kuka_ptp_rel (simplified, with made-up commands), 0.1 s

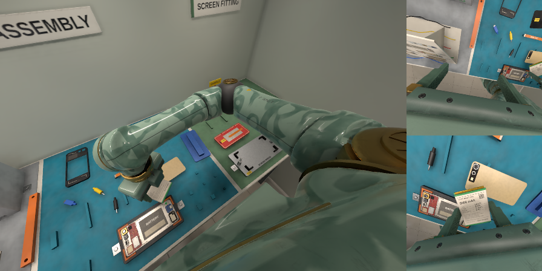R joints 83 13 -88 115 114 -116 -78, 346 3 902, 0 0 -100, 61 -79 0, 63. L joints 134 77 -101 125 157 -131 97, 361 347 1099, 1 0 -100, 0 -100 0, 110. Torso joints 298. Base. Camera 145 -42 1327, 52 -35 -78, -55 -83 0

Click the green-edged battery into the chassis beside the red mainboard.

R: PTP_REL {A1 -1.46, A2 -2.19, A3 -0.13, A4 0.16, A5 -0.32, A6 -1.68, A7 -5.94}
R: GRIP(47.1)
L: PTP_REL {A1 0.05, A2 -0.01, A3 0.01, A4 -0.01, A5 0.07, A6 -0.05, A7 0.05}
